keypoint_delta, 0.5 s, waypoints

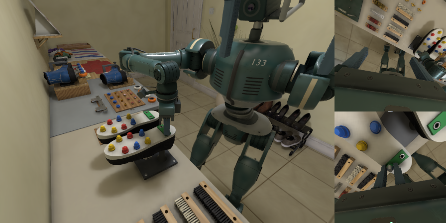R 0 357 466, 0 100 0, 0 0 100, 19. L 136 46 225, 0 100 0, -74 0 68, 110. Base. Camera 527, 0 52 86, 100 -1 0

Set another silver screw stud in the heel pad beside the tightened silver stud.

R499487501500500492501500507 B500500500
